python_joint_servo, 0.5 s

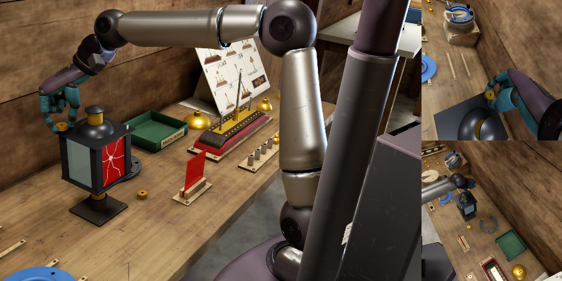R joints 4 23 34 80 10 50 -39, 546 264 231, 0 0 -100, 52 85 0, 5, tips 6 32 125, 26 60 126, 7 44 70, -9 39 64, -21 40 56. Torso joints 575. Camera -295 596 665, 65 -60 -46, -64 -76 8
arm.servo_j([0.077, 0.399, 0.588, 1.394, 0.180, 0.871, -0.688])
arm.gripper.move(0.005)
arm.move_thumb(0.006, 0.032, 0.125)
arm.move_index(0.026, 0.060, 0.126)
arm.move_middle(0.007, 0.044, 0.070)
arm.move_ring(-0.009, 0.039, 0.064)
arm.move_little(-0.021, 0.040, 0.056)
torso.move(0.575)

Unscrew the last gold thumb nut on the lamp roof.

arm.servo_j([0.076, 0.399, 0.588, 1.393, 0.180, 0.871, -0.688])
arm.gripper.move(0.006)
arm.move_thumb(0.001, 0.030, 0.125)
arm.move_index(0.030, 0.062, 0.126)
arm.move_middle(0.007, 0.044, 0.069)
arm.move_ring(-0.009, 0.040, 0.064)
